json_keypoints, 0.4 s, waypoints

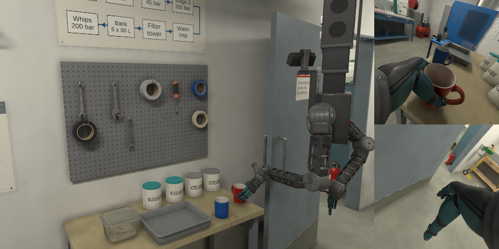R -24 -151 752, 4 4 -100, 4 -100 -4, 96, tips 15 -12 123, 21 106 124, 4 106 125, -13 107 122. L 457 249 920, 74 21 -64, 28 -96 0, 68, tips 15 -6 124, 21 -87 125, 4 -90 125, -13 -89 122. Base. Camera -64 1762 1601, 50 -85 -16, -87 -50 -1
{"right": {"points": [-29.2, -156.3, 872.0, -27.0, -93.3, 754.5, -21.8, -209.1, 749.8], "thumb": [14.9, -12.0, 123.1], "index": [21.1, 105.6, 124.2], "middle": [3.9, 106.3, 125.3], "ring": [-12.5, 106.7, 121.6]}, "left": {"points": [368.3, 224.2, 997.0, 469.1, 207.0, 920.2, 444.7, 291.7, 919.9], "thumb": [15.3, -5.6, 124.3], "index": [20.7, -87.2, 125.3], "middle": [3.7, -90.3, 125.1], "ring": [-12.6, -88.8, 121.6]}, "base": [0.0, 0.0, 0.000]}

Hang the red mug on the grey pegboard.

{"left": {"points": [386.5, 246.5, 1148.1, 482.0, 204.9, 1078.7, 474.8, 274.0, 1063.8], "thumb": [16.4, -42.1, 118.2], "index": [20.1, -67.7, 123.6], "middle": [4.2, -77.7, 123.4], "ring": [-11.9, -83.0, 121.7]}}
